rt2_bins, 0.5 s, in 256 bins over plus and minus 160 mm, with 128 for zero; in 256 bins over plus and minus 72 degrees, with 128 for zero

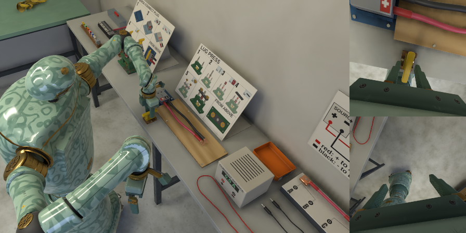R 457 -247 278, 0 0 -100, 0 -100 0, 110. L 362 310 43, 1 0 -100, 66 -75 0, 36. Base. Camera 606 -683 1112, -8 68 -73, 99 15 3

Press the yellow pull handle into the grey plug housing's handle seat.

0 128 128 128 128 128 128 0 128 127 128 128 128 128 254 128 128 128
